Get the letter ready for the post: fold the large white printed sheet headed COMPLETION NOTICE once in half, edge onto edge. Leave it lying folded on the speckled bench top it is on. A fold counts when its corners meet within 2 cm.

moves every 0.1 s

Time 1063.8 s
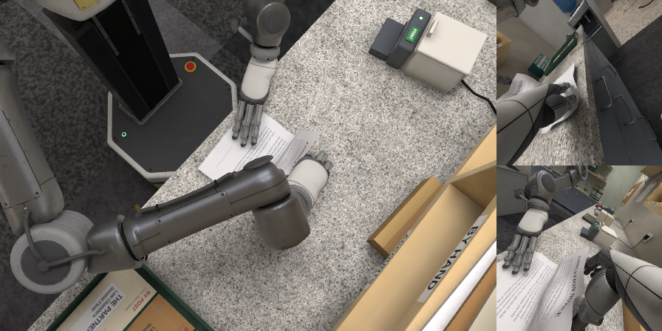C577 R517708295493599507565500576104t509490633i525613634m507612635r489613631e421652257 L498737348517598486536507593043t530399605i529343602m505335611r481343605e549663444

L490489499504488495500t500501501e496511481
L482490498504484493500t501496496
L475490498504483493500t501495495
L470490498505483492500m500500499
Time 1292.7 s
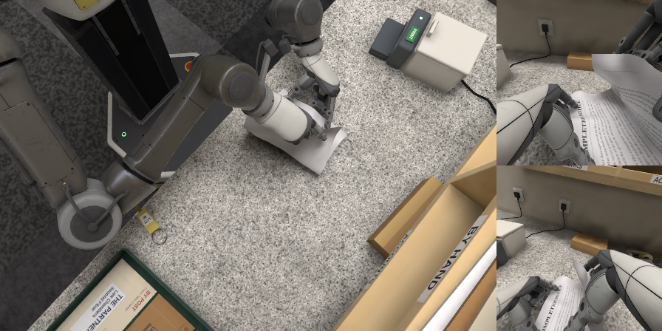C577 R521702326525592530574501433074t509489633i516612634m507547580r489543571e422675273 L528730340470579446410496544069t509507633i517392636m507453578r489457570e535674463

R495488493
R496492496501500499500
hold
hold
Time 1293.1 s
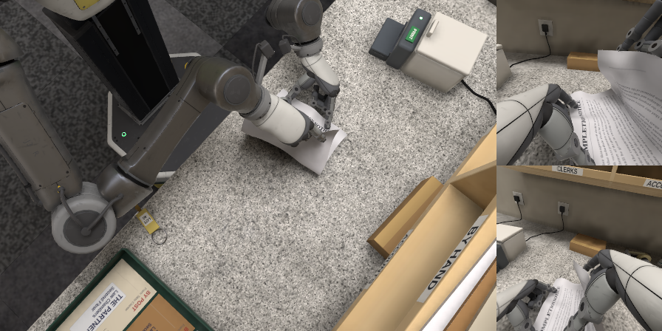C577 R520699325526591531574502433074t509489633i516612634m507547580r489543571e420674271 L528730340470579446410496544069t509507633i517392636m507453578r489457570e535674463

R499500500
hold
hold
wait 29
R499497500
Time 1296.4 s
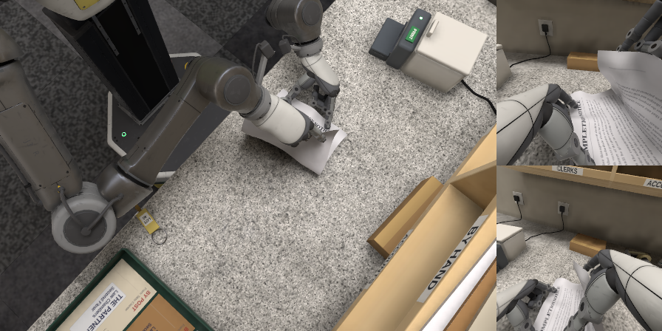C577 R520699325526591531574502433074t509489633i516612634m507547580r489543571e420674271 L528730340470579446410496544069t509507633i517392636m507453578r489457570e535674463

R499489500e504493495
R498479499501500499500e506489493
R498476499e506489493
R498477500501500499500
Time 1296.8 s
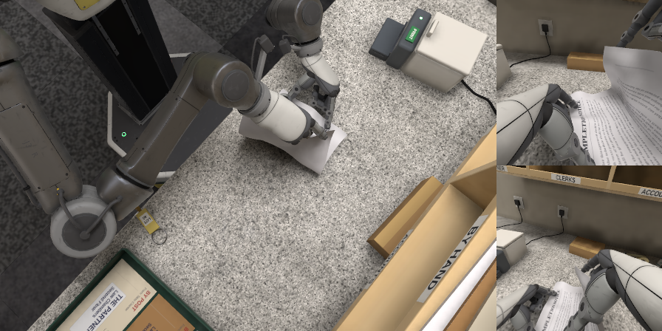C577 R519693324527591532574502433074t509489633i516612634m507547580r489543571e422671269 L528730340470579446410496544069t509507633i517392636m507453578r489457570e535674463

R499480500501500499500
R498484498501500499500
R495487496503500498500
R491489492504500497500
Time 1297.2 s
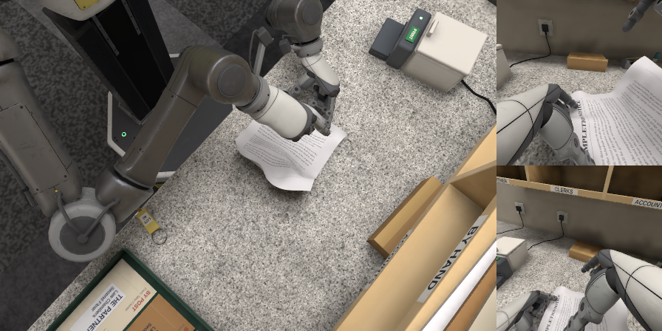C577 R519686324529590534574502433074t509489633i516612634m507547580r489543571e422669267 L528730340470579446410496544069t509508633i517392636m507453578r489457570e535674463

R485491484504500497500
R480493477504500496500e463495485
R476495473505500496500e455493484
R475496472505500496500e452493486
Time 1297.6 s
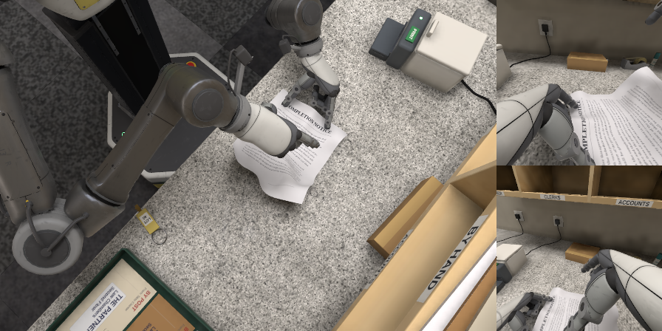C577 R512683315533586540574502433074t509489633i517612634m507547580r489543571e408667262 L528730340470579446410496544069t509507633i517392636m507453578r489457570e535674463

R476498473505500496500e453493489
R478501475504500497500
R478503475504500497500
R478505475503500497500
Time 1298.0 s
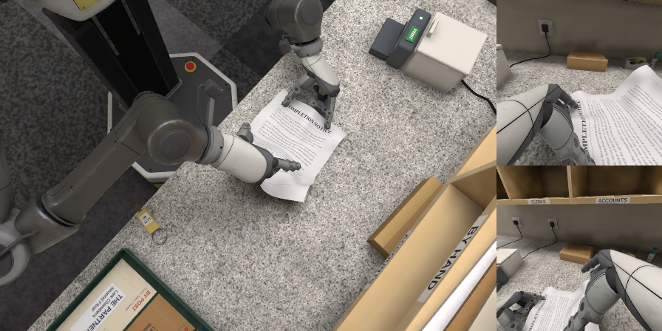C577 R503683304537581545575503433074t509489633i517612634m507547580r489543571e389664258 L528730340470579446411496544069t509507633i517392636m507453578r489457570e535674463

R478507475503500497500
R479509475504500497500
R481511476504500497500
R483512480503500497500
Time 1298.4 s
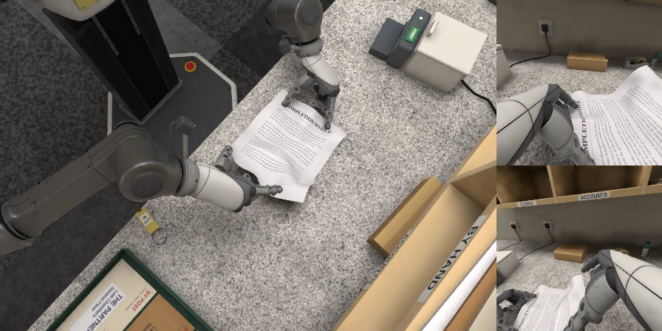C577 R494686294540577549575503434074t509489633i517612634m507547580r489543571e371660258 L528730340470579446411496544069t509507633i517392636m507453578r489457570e535674463

R487512485503500497500
R490514488503500497500e481497504
R492517490503500497500
R492520492503501498500
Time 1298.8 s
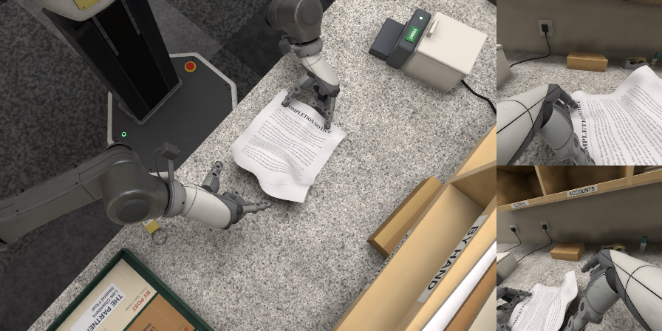C577 R490692288543573553575503434074t509489633i517612634m507547580r489543571e362659260 L528730340470579446411496544069t509507633i517392636m507453578r489457570e536674463

R494522494504501498500
R495525495504500497500
R496527497503500497500
R497527498502500498500
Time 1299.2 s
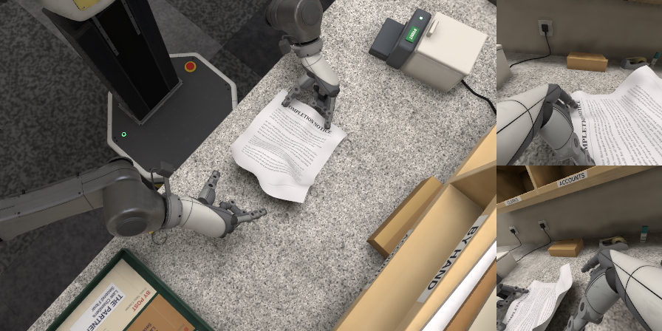C577 R488701286546569556575504434074t509489633i517612634m507547580r489543571e358664265 L528730340470579446410496544069t509507633i517392636m507453578r489457570e536674463

R498518499502500499500
R499506500501500499500
hold
hold
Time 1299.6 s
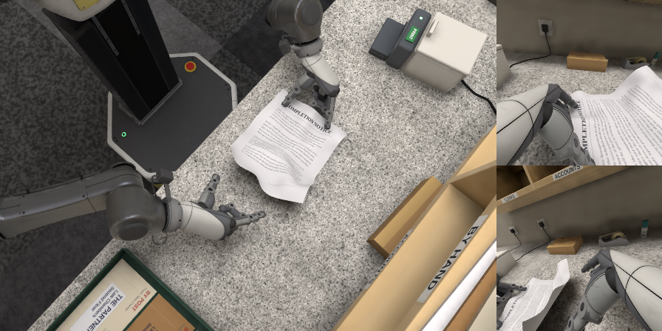C577 R488707285547567558575504434074t509489633i517612634m507547580r489543571e357666266 L528730340470579446410496544068t509507633i517392636m507453578r489457570e536674463

hold
hold
hold
hold
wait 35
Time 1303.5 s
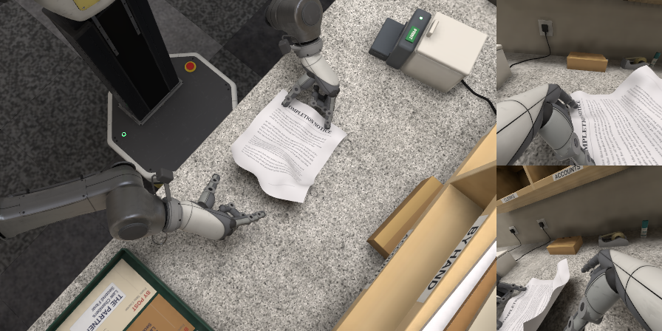C577 R488707285547567558575504434074t509489633i517612634m507547580r489543571e357666266 L528730340470579446410496544068t509507633i517392636m507453578r489457570e536674463

hold
hold
hold
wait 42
R499513502505500496500
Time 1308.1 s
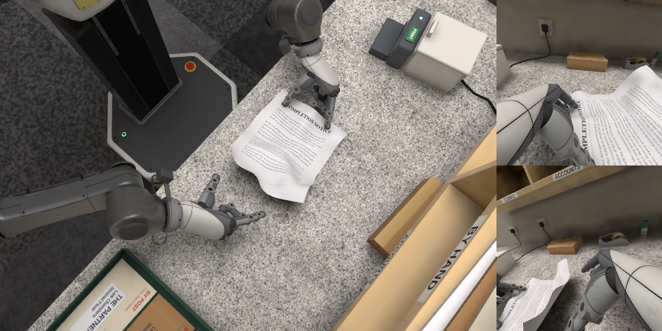C577 R488707285547566558575504434074t509489633i517612634m507547580r489543571e357666266 L528730340470579446410496544068t509507633i517392636m507453578r489457570e536674463

R498526503510500492500
R497528503511500491500
R499521504510501491500
R505516509508501493500
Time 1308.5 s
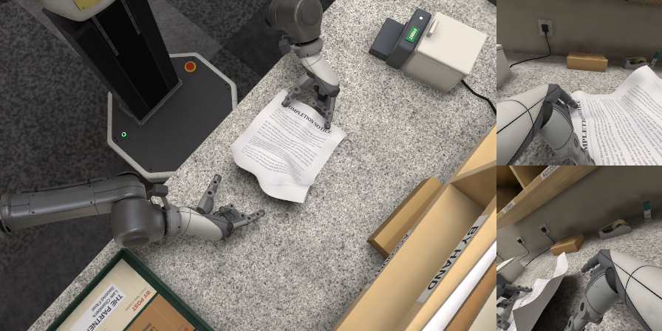C577 R488717287555550567576505435074t509489633i517612634m507547580r489543571e355673272 L528730340470579446410496544068t509507633i517392636m507453578r489457570e536674463

R510511513505500496500
R512507516504500498500
R513504517503500498500
R511499516501500499500
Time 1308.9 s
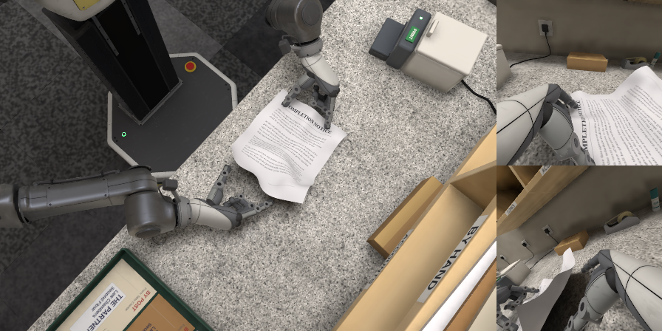C577 R493720294556544570576505435074t509489633i517612634m507547580r489543571e359680277 L528730340470579446410496544068t509507633i517392636m507453578r489457570e536674463

R509494513499500501500
R508490512498500502500
R509488511497500502500
R509487511495500503500
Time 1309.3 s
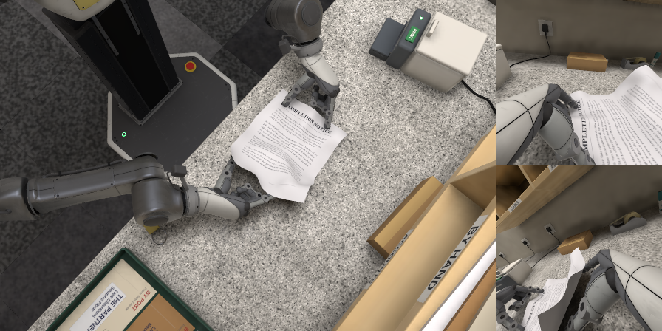C577 R497716299555548568576505435074t509489633i517612634m507547580r489543571e362683280 L528730340470579446410496544068t509507633i517392636m507453578r489457570e536674463

R508485511494500504500e511503499
R508485512493500505500e513501497
R509485512493500506500
R510486514493500506500
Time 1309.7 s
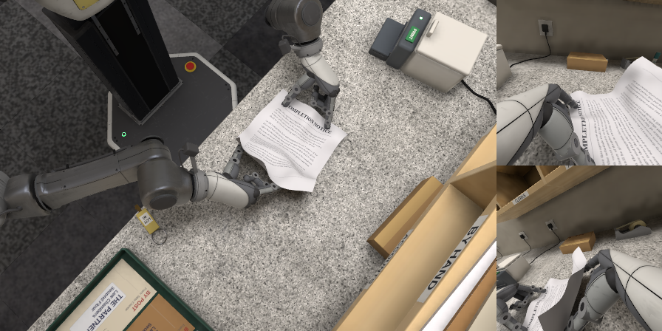C577 R501711303551559563575505434074t509489633i517612634m507547580r489543571e367685279 L528730340470579446410496544068t509507633i517392636m507453578r489457570e535674463

R511487515493500506500
R512489516492500506500
R513492517492500506500
R513495518492500506500
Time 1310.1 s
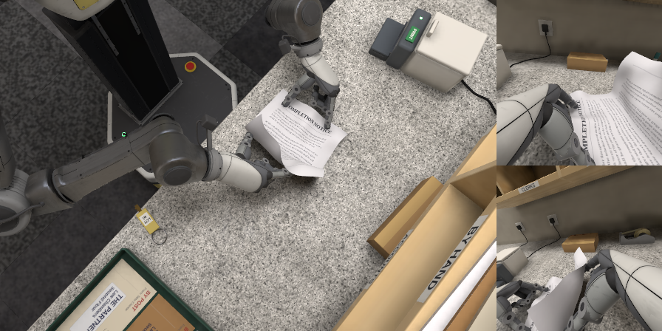C577 R506707310546570555575504434074t509489633i517612634m507547580r489543571e377687279 L528730340470579446410496544068t509507633i517392636m507453578r489457570e535674463

R514496518492500506500
R514498518492499506500
R513499518493499506500e533502500
R512500517493500506500e531501501
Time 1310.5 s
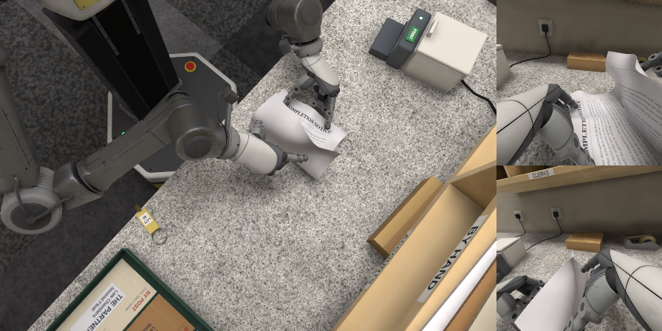C577 R511707317539579547575503434074t509489633i517612634m507547580r489543571e390689280 L528730340470579446410496544068t509507633i517392636m507453578r489457570e535674463

R512502516493500505500e530502504
R511504515494500505500e528502506
R510506514494500505500
R506504508
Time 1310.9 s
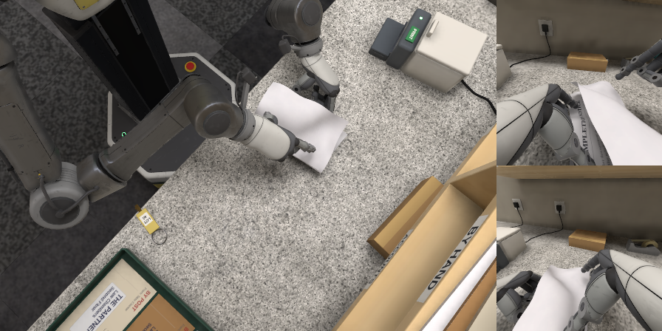C577 R516710323533586540575502433074t509489633i517612634m507547580r489543571e401690283 L528730340470579446410496544068t509507633i517392636m507453578r489457570e535674463

hold
hold
R498499500
hold
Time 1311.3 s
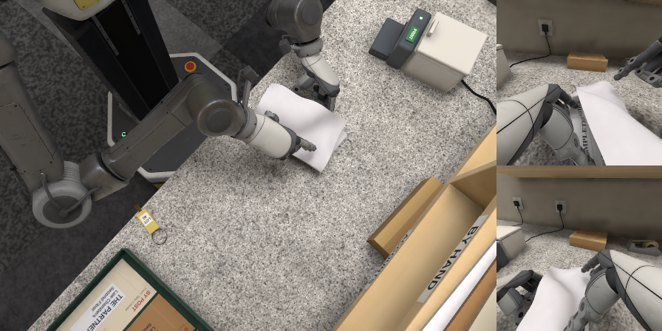C577 R516710323533586540575502433074t509489633i517612634m507547580r489543571e403691283 L528730340470579446410496544068t509507633i517392636m507453578r489457570e535674463

hold
hold
hold
hold
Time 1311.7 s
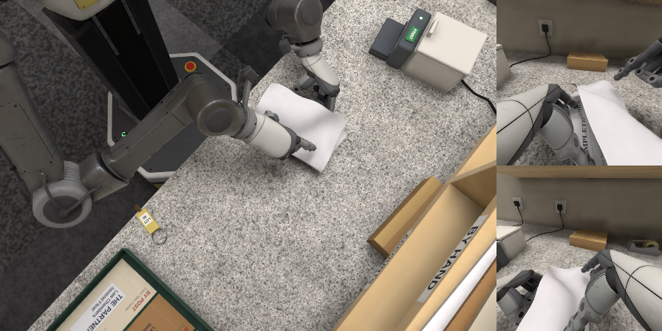C577 R516710323533586540575502433074t509489633i517612634m507547580r489543571e403691283 L528730340470579446410496544068t509507633i517392636m507453578r489457570e535674463

hold
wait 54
R500500501
R502502504499499501500
R505505507498498502500
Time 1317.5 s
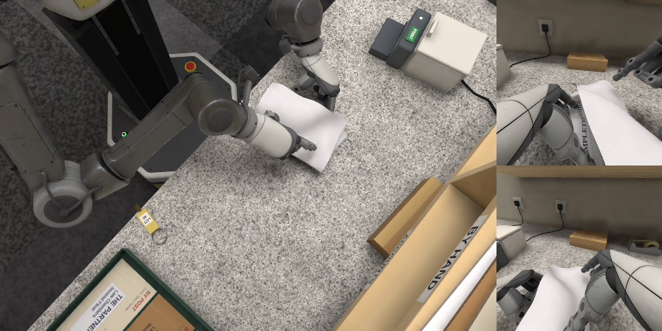C577 R516710323532586539575502434074t509489633i517612634m507547580r489543571e403691284 L528730340470579446410496544068t509507633i517392636m507453578r489457570e535674463

R506507508498498502500
R506508509498498501500
R505508508497499501500
R505508507498499501500
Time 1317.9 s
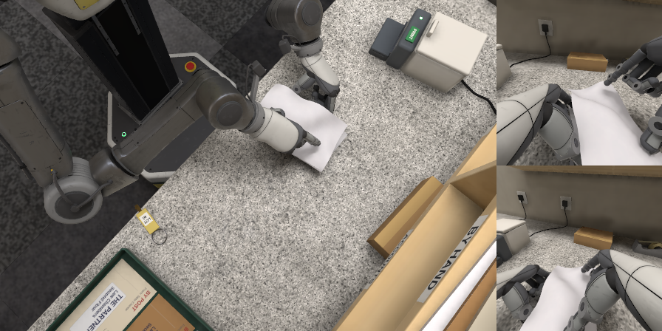C577 R519714327529588537576502436074t509489633i517612634m507547580r489543571e408691286 L528730340470579446410496544068t509507633i517392636m507453578r489457570e535674463

R504508506498499502500
R504509506498499502500
R503510506498499501500
R503510505498499501500e506500502
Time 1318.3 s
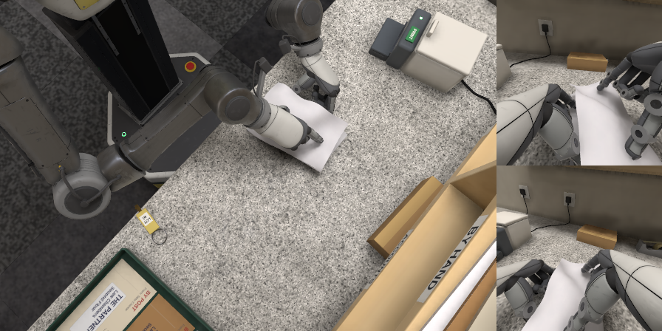C577 R521718329526590535577502437074t509489633i517612634m507547580r489543571e411692288 L528730340470579446410496544068t509507633i517392636m507453578r489457570e535674463

R502509504498499501500e506500501
R502509503498500501500e505500502
R501508503499500501500e503501503
R501508503499500501500
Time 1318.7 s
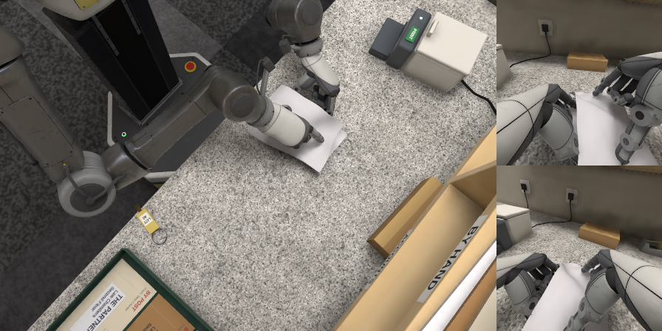C577 R522722330525591533578502437074t509489633i517612634m507547580r489543571e412692289 L528730340470579446410496544068t509507633i517392636m507453578r489457570e535674463

R500508502499500501500
R500507502499500501500
R500507501498500501500t500501500
R500507501
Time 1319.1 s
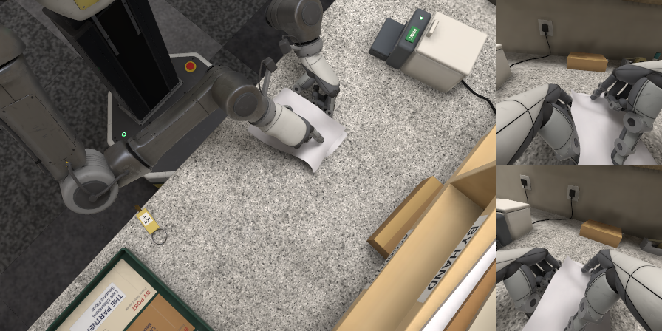C577 R523725331523592531578502437075t509489633i516612634m507547580r489543571e413693291 L528730340470579446410496544068t509507633i517392636m507453578r489457570e535674463

R500507502499500500500
R500506501499500501500
R499504501
hold
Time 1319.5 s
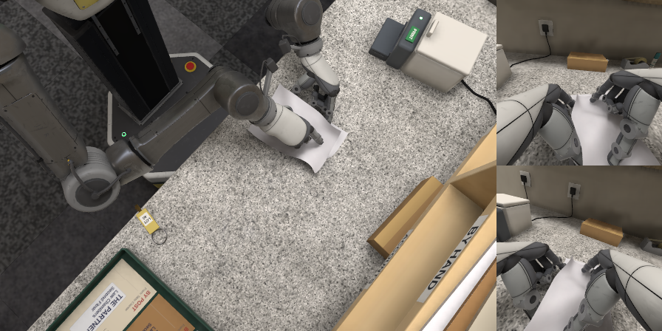C577 R523728331522593529578501437073t509490633i516613634m507547580r489543571e414694292 L528730340470579446410496544068t509507634i517392636m507453578r489457570e535674463

hold
Rt500499500
Ri501499501
Ri501498500
Rt500499499i501497500
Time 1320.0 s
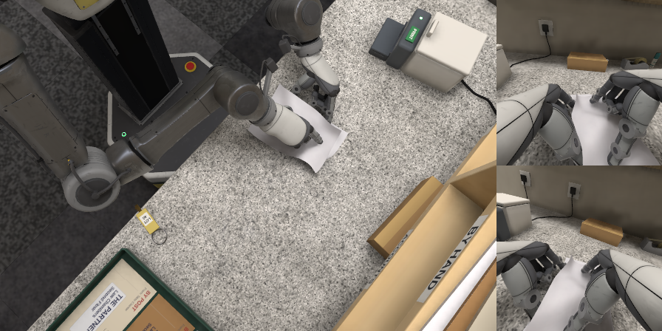C577 R523728331522593529578501437072t509490633i516610635m507547580r489543571e414694292 L528730340470579446410496544068t509507634i517392636m507453578r489457570e535674463

Ri501499500
hold
Rt500501500i500505498
Rt500502500i500506498
Rt501504501i500507498
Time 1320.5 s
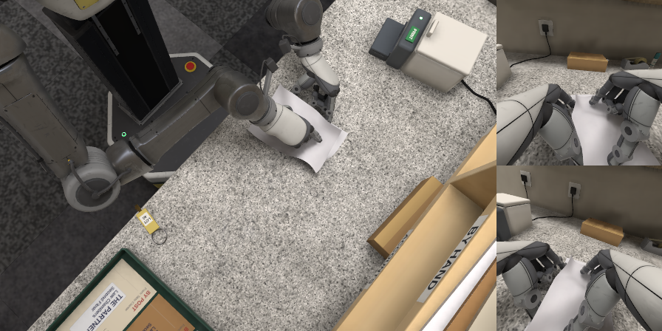C577 R523728332522593530578501437071t509491632i517608636m507547580r489543571e414694292 L528730340470579446410496544068t509507634i517392636m507453578r489457570e535674463

Rt501504501i500507497
hold
Ri499505498
hold
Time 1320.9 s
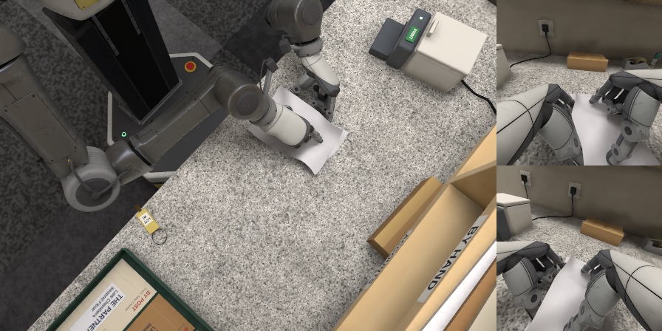C577 R523728332522593530578502437070t509493633i517611635m507547580r489543571e414694292 L528730340470579446410496544068t509507634i517392636m507453578r489457570e535674463

hold
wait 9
Ri500503499
hold
Ri500502499
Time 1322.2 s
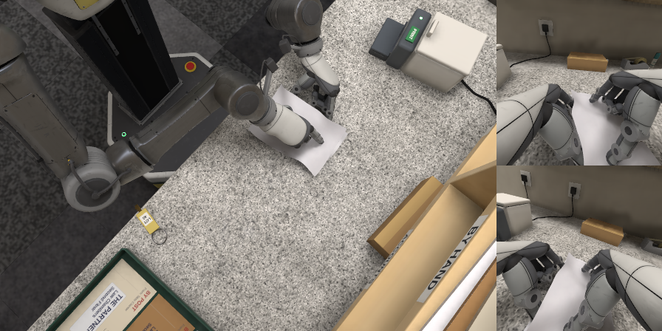C577 R523728332522593530578502437071t509493633i516614634m507547580r489543571e414694292 L528730340470579446410496544068t509507634i517392636m507453578r489457570e535674463

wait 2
Ri499500500
hold
Ri499499500
Ri500499500
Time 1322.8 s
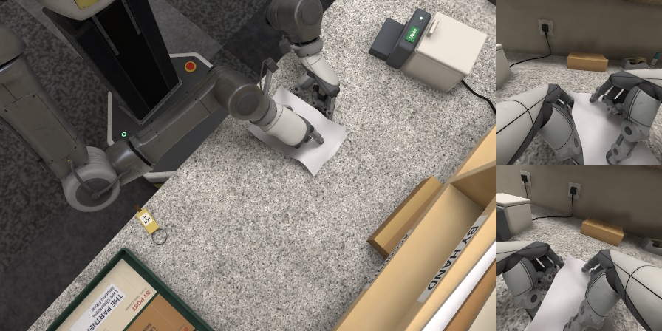C577 R523728332522593530578502437071t509493633i516614633m507547580r489543571e414694292 L528730340470579446410496544068t509507634i517392636m507453578r489457570e535674463

R500502500499500500500i500499500
R500503500499500501500i500499500
R499504500499500502500i500498500
R499505500498500502500i500497501
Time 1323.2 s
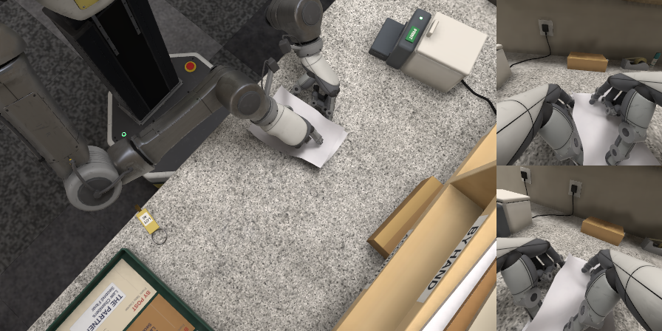C577 R523729332520594528578502437070t509493633i516611634m507547580r489543571e415694292 L528730340470579446410496544068t509507634i517392636m507453578r489457570e535674463

Ri500499501
hold
Ri501500500
Ri501499500
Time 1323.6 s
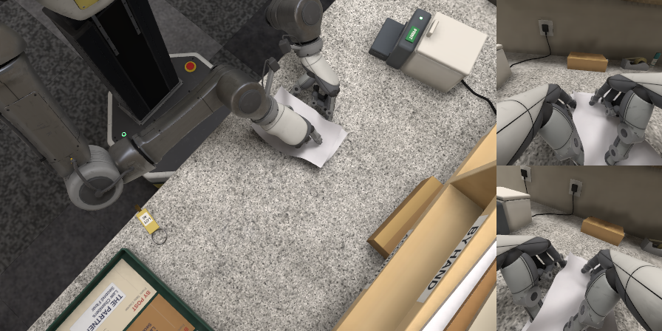C577 R523730332520594527578502437069t509494633i516611634m507547580r489543571e415694292 L528730340470579446410496544068t509507634i517392636m507453578r489457570e535674463

hold
Ri501498501
R498501498i501496501
R497501497i501495501
R496500496500500501500i500495501
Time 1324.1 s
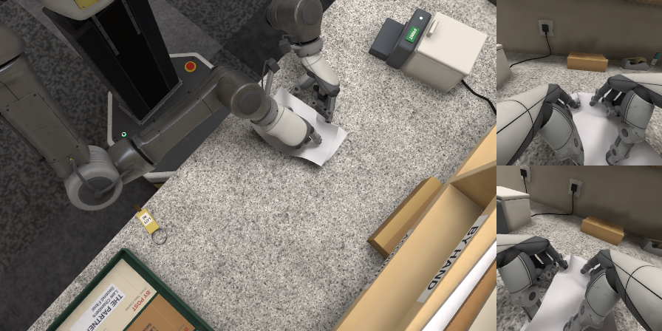C577 R523730331520594527578502437067t509494633i517608635m507547580r489543571e415694292 L528730340470579446410496544068t509507634i517392636m507453578r489457570e535674463

R495500496499500501500i500496501
R495500496i499495501
R495500496i499496501
R496500495499500501500i499496501
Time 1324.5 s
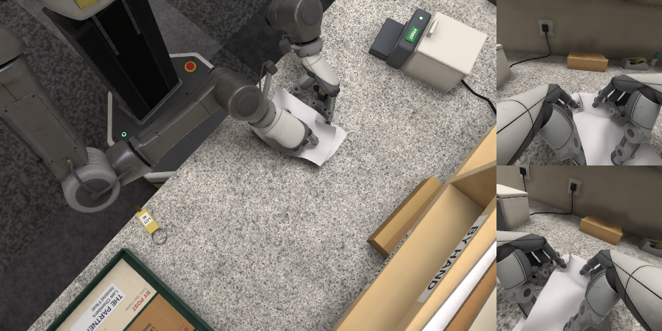C577 R522730330519595526578502437066t509494633i518604636m507547580r489543571e413693291 L528730340470579446410496544068t509507634i517392636m507453578r489457570e535674463

R496500495i499496501
R495500495
R495500496i498498500e499497495
R496501497
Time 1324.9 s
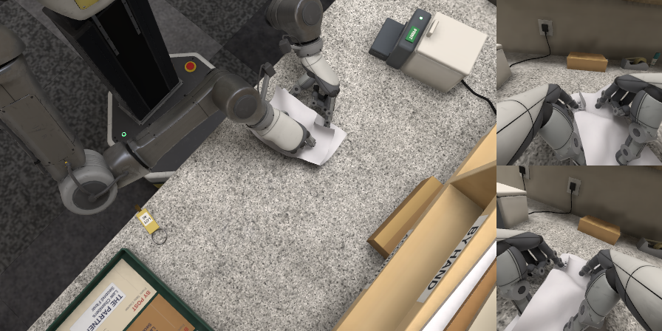C577 R520730328519595525578502437064t509494633i518601637m507547580r489543571e413693290 L528730340470579446411496545067t509507634i517393636m507453578r489457570e535674463

Ri498500500
hold
Ri497501499
R499501498499501501500
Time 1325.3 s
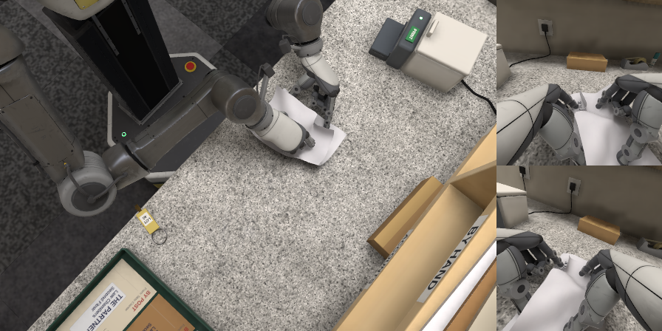C577 R520730328519595525578501437064t509494633i517601637m507547580r489543571e412692289 L528730340470578446411496545067t509506634i517393636m507453578r489457570e535674463

Ri497502499
hold
R498501499500500500500
hold
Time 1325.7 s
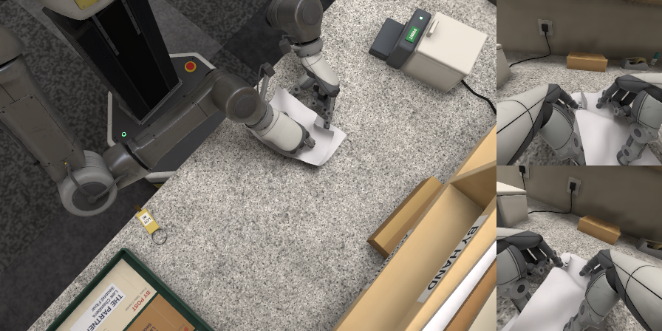C577 R520730328518595525578501437064t509494633i517601637m507547580r489543571e413692289 L528730340470578446411496545067t509506634i517393636m507453578r489457570e535674463

hold
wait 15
Ri497502499
hold
hold
